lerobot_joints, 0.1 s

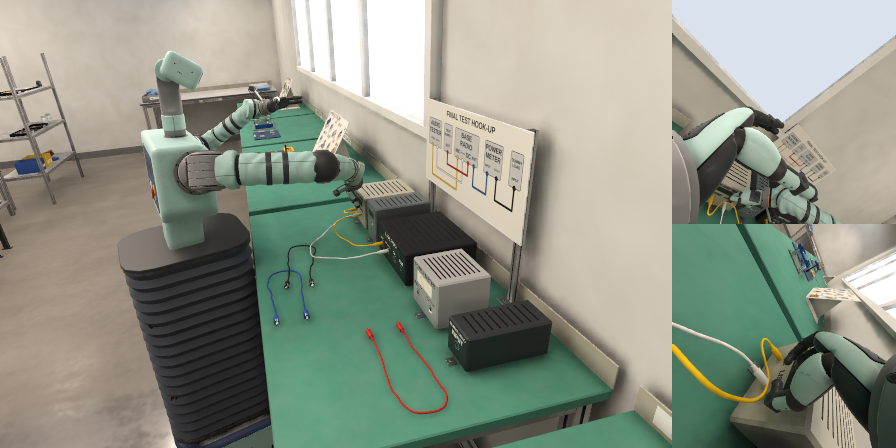R joints 84 42 -91 76 114 -33 -31, 589 -58 937, 26 -2 -97, 23 97 4, 15, tips 14 20 91, 14 59 92, 5 37 62. L joints 31 66 -1 117 121 -32 80, 467 195 1312, -2 -98 18, -100 2 3, 81, tips 13 10 103, 18 -89 104, 3 -89 105. Torso joints 295. Base. Camera -135 -1375 1553, 40 82 -42, 88 -46 -7
{"right_j1.pos": 84.0, "right_j2.pos": 41.8, "right_j3.pos": -91.1, "right_j4.pos": 75.6, "right_j5.pos": 113.6, "right_j6.pos": -33.0, "right_j7.pos": -31.0, "right_grip.pos": 19, "right_thumb_x.pos": 14.2, "right_thumb_y.pos": 20.1, "right_thumb_z.pos": 90.6, "right_index_x.pos": 14.0, "right_index_y.pos": 58.9, "right_index_z.pos": 91.8, "right_middle_x.pos": 5.3, "right_middle_y.pos": 36.6, "right_middle_z.pos": 62.3, "left_j1.pos": 31.2, "left_j2.pos": 66.3, "left_j3.pos": -0.7, "left_j4.pos": 117.2, "left_j5.pos": 120.9, "left_j6.pos": -32.2, "left_j7.pos": 80.3, "left_grip.pos": 100, "left_thumb_x.pos": 12.7, "left_thumb_y.pos": 10.3, "left_thumb_z.pos": 103.3, "left_index_x.pos": 17.8, "left_index_y.pos": -89.0, "left_index_z.pos": 104.3, "left_middle_x.pos": 3.4, "left_middle_y.pos": -89.5, "left_middle_z.pos": 105.3, "t1.pos": 295.3, "forward.pos": 0.0, "left.pos": 0.0, "turn_left.pos": 0.0}

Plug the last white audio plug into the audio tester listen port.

{"right_j1.pos": 82.0, "right_j2.pos": 37.9, "right_j3.pos": -91.5, "right_j4.pos": 70.2, "right_j5.pos": 116.0, "right_j6.pos": -34.0, "right_j7.pos": -35.1, "right_grip.pos": 19, "right_thumb_x.pos": 14.3, "right_thumb_y.pos": 20.1, "right_thumb_z.pos": 90.6, "right_index_x.pos": 13.8, "right_index_y.pos": 59.7, "right_index_z.pos": 91.6, "right_middle_x.pos": 5.3, "right_middle_y.pos": 36.7, "right_middle_z.pos": 62.1, "left_j1.pos": 31.2, "left_j2.pos": 66.4, "left_j3.pos": -0.7, "left_j4.pos": 117.3, "left_j5.pos": 120.9, "left_j6.pos": -32.2, "left_j7.pos": 80.4, "left_grip.pos": 100, "left_thumb_x.pos": 12.7, "left_thumb_y.pos": 10.2, "left_thumb_z.pos": 103.3, "left_index_x.pos": 17.8, "left_index_y.pos": -89.0, "left_index_z.pos": 104.3, "left_middle_x.pos": 3.4, "left_middle_y.pos": -89.4, "left_middle_z.pos": 105.3, "t1.pos": 295.0, "forward.pos": 0.1, "left.pos": 0.0, "turn_left.pos": 0.0}
